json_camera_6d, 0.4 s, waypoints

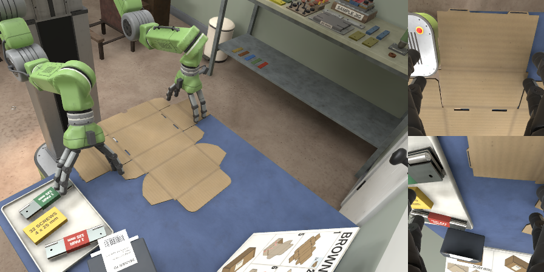R -296 110 763, 3 95 29, 72 -23 66, 126, tips 18 -77 145, 18 77 145, -18 77 145, -18 -77 145. L -65 -107 1048, -12 68 72, 70 57 -42, 126, tips 18 73 146, 18 -73 146, -18 -73 147, -18 71 147. Base. Camera 700, 16 -69 -71
{"right": {"position": [-0.296, 0.110, 0.763], "rotation": [-0.696, -0.190, 0.693, 0.718, -0.228, 0.658], "gripper": 0.126, "thumb": [0.018, -0.077, 0.145], "index": [0.018, 0.077, 0.145], "middle": [-0.018, 0.077, 0.145], "ring": [-0.018, -0.077, 0.145]}, "left": {"position": [-0.065, -0.107, 1.048], "rotation": [0.698, -0.458, 0.550, 0.705, 0.573, -0.418], "gripper": 0.126, "thumb": [0.018, 0.073, 0.146], "index": [0.018, -0.073, 0.146], "middle": [-0.018, -0.073, 0.147], "ring": [-0.018, 0.071, 0.147]}, "base": [0.000, 0.000, 0.000]}

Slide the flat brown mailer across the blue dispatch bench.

{"right": {"position": [-0.280, 0.083, 0.736], "rotation": [-0.699, -0.183, 0.691, 0.714, -0.227, 0.662], "gripper": 0.106, "thumb": [0.018, -0.060, 0.147], "index": [0.018, 0.060, 0.146], "middle": [-0.018, 0.060, 0.147], "ring": [-0.018, -0.060, 0.147]}, "left": {"position": [-0.128, -0.128, 0.998], "rotation": [0.705, -0.439, 0.558, 0.709, 0.392, -0.587], "gripper": 0.126, "thumb": [0.019, 0.075, 0.146], "index": [0.018, -0.074, 0.146], "middle": [-0.018, -0.075, 0.147], "ring": [-0.018, 0.074, 0.146]}, "base": [0.000, 0.000, 0.000]}
